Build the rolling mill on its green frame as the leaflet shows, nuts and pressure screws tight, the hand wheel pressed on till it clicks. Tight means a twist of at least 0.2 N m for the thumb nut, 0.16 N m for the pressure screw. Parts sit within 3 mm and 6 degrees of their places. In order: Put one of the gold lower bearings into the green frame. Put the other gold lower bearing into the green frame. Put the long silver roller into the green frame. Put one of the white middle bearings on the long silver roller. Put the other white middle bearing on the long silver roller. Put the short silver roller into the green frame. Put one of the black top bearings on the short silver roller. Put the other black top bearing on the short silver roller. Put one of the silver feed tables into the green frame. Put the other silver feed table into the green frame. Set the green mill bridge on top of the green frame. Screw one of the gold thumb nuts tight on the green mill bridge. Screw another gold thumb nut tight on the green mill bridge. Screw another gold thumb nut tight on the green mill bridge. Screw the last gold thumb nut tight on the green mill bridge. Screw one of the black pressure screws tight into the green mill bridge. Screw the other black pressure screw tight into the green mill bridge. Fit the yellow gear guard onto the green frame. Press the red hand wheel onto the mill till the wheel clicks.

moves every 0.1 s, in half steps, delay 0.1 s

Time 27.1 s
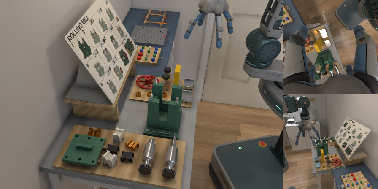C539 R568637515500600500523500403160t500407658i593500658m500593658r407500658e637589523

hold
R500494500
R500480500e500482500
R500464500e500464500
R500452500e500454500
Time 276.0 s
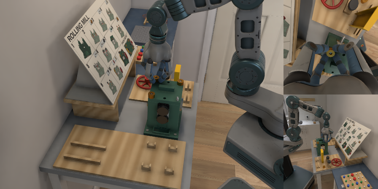C539 R515669484500600500582500443023t500480657i520500658m500521658r478500658e578575462

hold
R500498500500528500500
R500500500500574500500t500502499i495500498e492498483
R500500500500608500500r507500497
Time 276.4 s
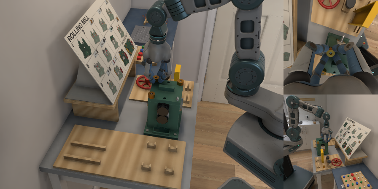C539 R515669484500600500573500432022t500480657i520500657m500520658r479500658e577575462

R500500500500622500500i494500497m500492496
R500500500500622500500t500503498i493500497m500491496r508500496
R499500502500622500500
R499498502500622500500
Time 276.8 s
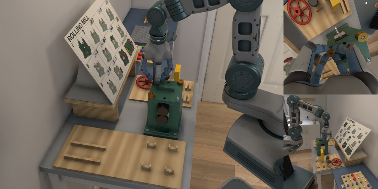C539 R515669484500600500506500400021t500480657i519500657m500520658r479500657e576575458

R499498502500624500500t500503499
R499500502500624500500
R499498502500622500500e486500474
R499498502500622500500
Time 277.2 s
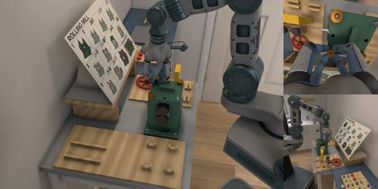C539 R515669484500600500418500442021t500480656i520500657m500520658r480500657e574575454

R499500502501622498500
R500500504501622498500
R501498503500622500500
R501498503500622500500
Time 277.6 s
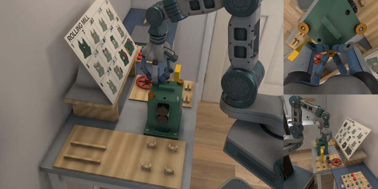C539 R515669484500600500401500516021t500480657i520500657m500520658r480500657e571575449

R501500503500624500500
R501500503500624500500
R501498503500622500500
R501498503501622498500
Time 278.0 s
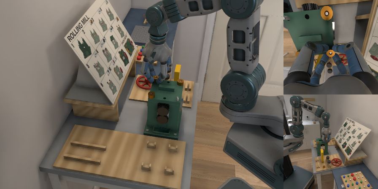C539 R515669484500600499462500592021t500480657i520500657m500520658r480500657e569575446

R501500503501622498500
R501500503502622501500
R501498503502622501500
R502498501500622500500
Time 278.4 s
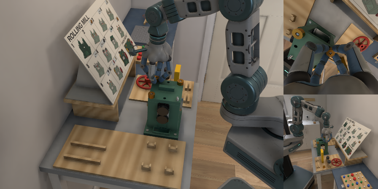C539 R515669484500600500548500588021t500480657i520500657m500520658r479500657e568576444

R502500501500622500500
R502500501500622500500t500502499i496500498m500496498r504500498
R500500500500622500500t500499500i501500500m500501500r501500500
Rt500498500i502500500m500502500r498500500
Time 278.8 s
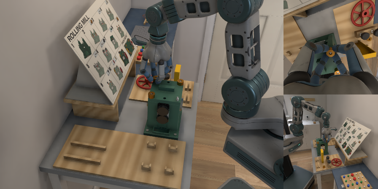C539 R515669484500600500598500517022t500479657i520500657m500520658r479500657e567576442

R500500500500474500500t500497500i503500500m500503500r497500500
R500500500500404500500
R500500500500380500500t500499500i503500500m500502500r499500500
R500498500500376500500m500502500e503500503
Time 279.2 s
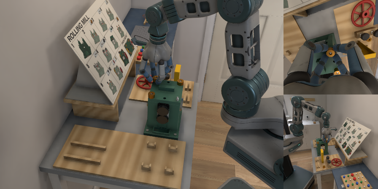C539 R515669484500600500592500540028t500476657i522500657m500523658r476500657e567576442

R502500501500376500500
R500500500500378500500t500499501r499500500
R499500502500378500500
R499500502500378500500
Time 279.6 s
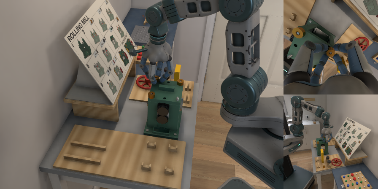C539 R515669484500600500525500597030t500476657i524500657m500525658r476500657e568576443

R500500500500378500500
R502500501500378500500
R502500501500378500500
R501500498500378500500
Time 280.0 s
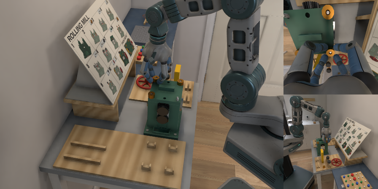C539 R515669484500600500440500580030t500475658i524500657m500525658r475500657e569575446

R500500500498378499500
R500500500498378499500
R500500500500378500500
R500500500500378500500e506498511
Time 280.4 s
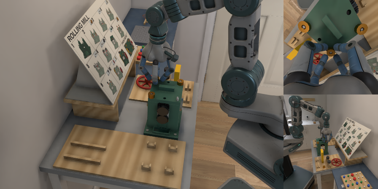C539 R515669484500600500400500503030t500475658i524500657m500525658r475500657e572575450

R500498500500378500500
R500500500500378500500
R502500501500378500500
R502500501500378500500
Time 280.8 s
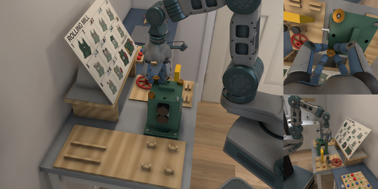C539 R515669484500600500427500431030t500475658i524500657m500525658r475500657e573575453

R500498500500378500500
R500500500500378500500
R500500500500380500500
R500500500499380502500t500506500i495500500m500494500r505500500
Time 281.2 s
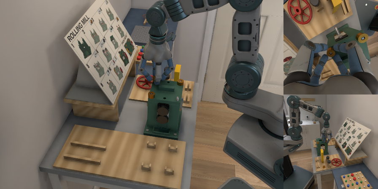C539 R515669484501600500520500402030t500475658i524500657m500525658r475500657e575575458

R500500500499378502500
R502500501500404500500t500506500i495500500m500494500r505500500e505500509
R500500500500452500500t500501499m500499499r501500500
R500500500t500504498i496500498m500493497r506500498
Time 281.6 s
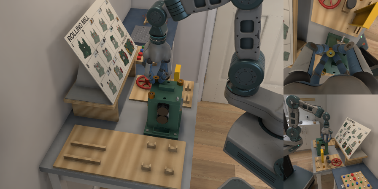C539 R515669484500600500581500442023t500480658i521500658m500522659r478500658e577575461

Rt500506497i492500496m500490495r509500496
Rt500505498i494500497m500491496r507500496
R500500500500508500500t500505498r507500496
R500500500500550500500i494500497
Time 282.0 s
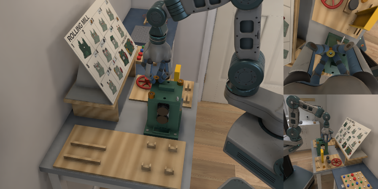C539 R515669484500600500582500443021t500480658i520500657m500521658r479500657e577575461

R500500500500596500500
R500500500500618500500m500491496r508500497
R500498500500622500500
R500498500500622500500
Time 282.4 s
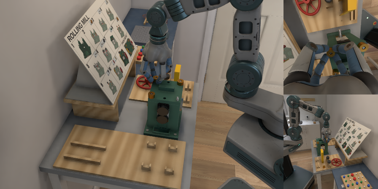C539 R515669484500600500528500404021t500481658i520500657m500521658r479500657e576575459

R500500500500622500500
R499500502500622500500e487500476
R499500502500622500500
R499500502501622498500
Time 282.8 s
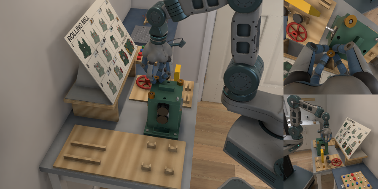C539 R515669484500600500442500418021t500481658i520500657m500521658r480500657e574574455

R499500502500622500500
R499500502500624500500
R499498502500622500500
R499500502500622500500
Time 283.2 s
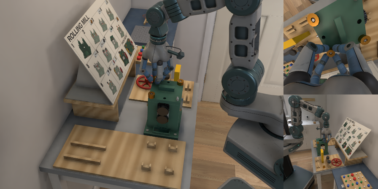C539 R515669484500600500400500494021t500481658i520500657m500521658r480500657e572575451

R501500503500622500500
R501500503500622500500
R500500504500622500500
R500500504500624500500
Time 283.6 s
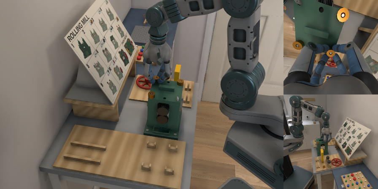C539 R515669484500600500433500574021t500480658i520500657m500521658r480500657e570575448

R501500503500624500500
R501500503500622500500
R501500503500622500500
R501500503500622500500
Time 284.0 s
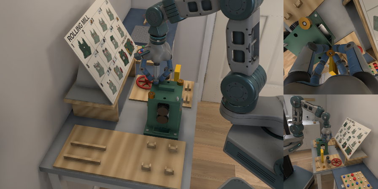C539 R515669484500600500505500600021t500480658i520500657m500520658r480500657e568575445

R501500503501622498500
R501500503501622498500
R501500503502624501500t500504498i495500498m500494498r505500498
R501500503502624501500t500501499i498500499m500498499r502500499
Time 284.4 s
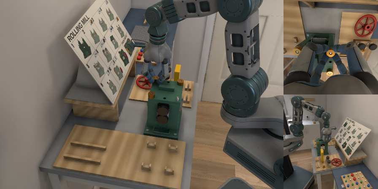C539 R515669484500600499587500549021t500480658i520500657m500520658r479500657e567576443

R500500500500606500500t500499500i501500500m500501500r499500500
R500500500500524500500t500497500i504500500m500504500r497500500e495504491
R500500500500434500500t500496500i505500500m500504500r497500500
R500500500500390500500t500497500i503500500
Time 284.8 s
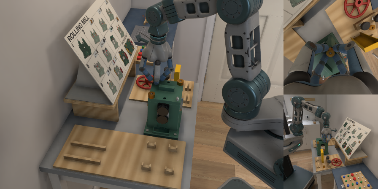C539 R515669484500600500600500508026t500478658i522500657m500522658r477500658e566577441

R499500502500380500500r499500500
R500500500500380500500
R500500500500380500500
R502500501500382500500
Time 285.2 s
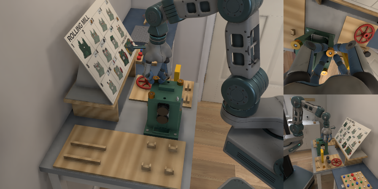C539 R515669484500600500558500582030t500475658i524500657m500525658r476500658e567576443

R502500501500382500500
R500500500500382500500
R500500500500380500500
R500500500500380500500
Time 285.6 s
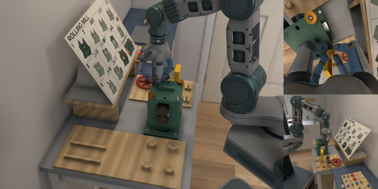C539 R515669484500600500486500599030t500475658i524500657m500525658r476500658e569575445

R500500500498382499500
R500500500498382499500
R500500500500382500500
R500500500500382500500e507500510
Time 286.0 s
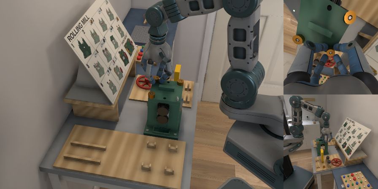C539 R515669484500600500410500543030t500475658i524500657m500525658r476500658e570575449

R500500500500382500500
R500500500500382500500
R502500501500380500500
R502500501500380500500
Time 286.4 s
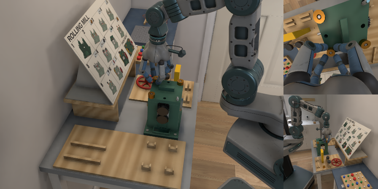C539 R515669484500600500409500459030t500475658i524500657m500525658r476500658e572575451

R500500500500382500500
R500500500500382500500
R500500500500382500500t500506500i496500501m500495500r506500500
R500500500500382500500
